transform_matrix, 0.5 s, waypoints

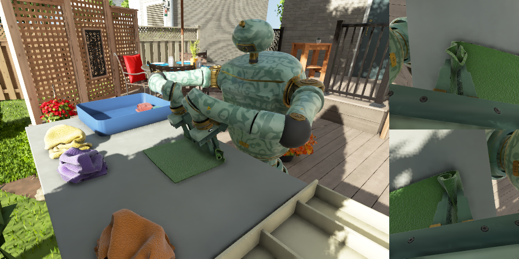R 439 -76 840, -39 3 -92, -92 10 39, 11. L 464 103 842, -38 6 -92, 92 -10 -38, 12. Base. Camera 975 620 1232, -58 -72 -39, -78 62 1
right matrix: -0.100 -0.917 -0.387 0.439 -0.995 0.098 0.026 -0.076 0.014 0.387 -0.922 0.840; gripper: 0.011
left matrix: 0.111 0.918 -0.380 0.464 0.994 -0.097 0.056 0.103 0.014 -0.384 -0.923 0.842; gripper: 0.012
base: 0.000 0.000 0.000

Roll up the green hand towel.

right matrix: -0.096 -0.844 -0.527 0.447 -0.995 0.089 0.039 -0.078 0.014 0.528 -0.849 0.832; gripper: 0.007
left matrix: 0.107 0.846 -0.522 0.471 0.994 -0.081 0.073 0.102 0.019 -0.526 -0.850 0.831; gripper: 0.008
